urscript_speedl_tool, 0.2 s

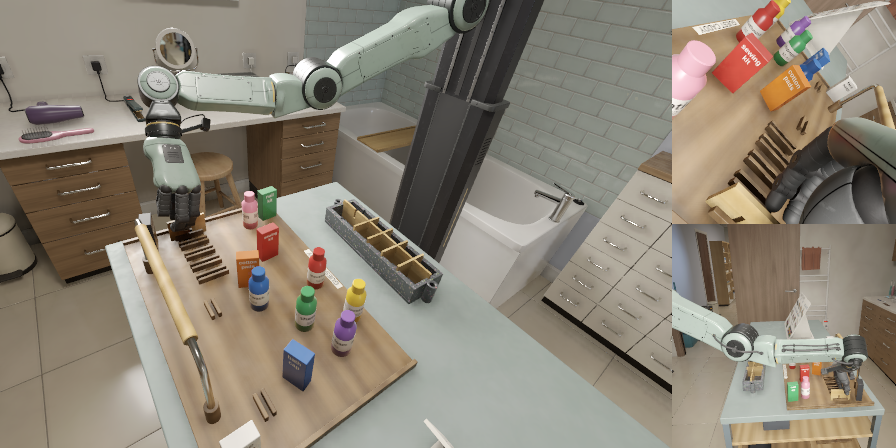R -283 465 573, -19 97 -14, 60 0 -80, 17, tips 20 38 149, 31 75 150, 9 74 150, -14 48 79. Base. Camera 527, 7 61 79, 99 -12 0

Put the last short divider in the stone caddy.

speedl(in_tool([0.004, 0.001, 0.015, 0.00, 0.00, 0.00]), a=5)
rq_move(218)
set_thumb([0.000, 0.000, 0.000])
set_index([0.000, 0.000, 0.000])
set_middle([0.000, 0.000, 0.000])
set_ring([0.000, 0.000, 0.000])
set_base([0.000, 0.000, 0.00])
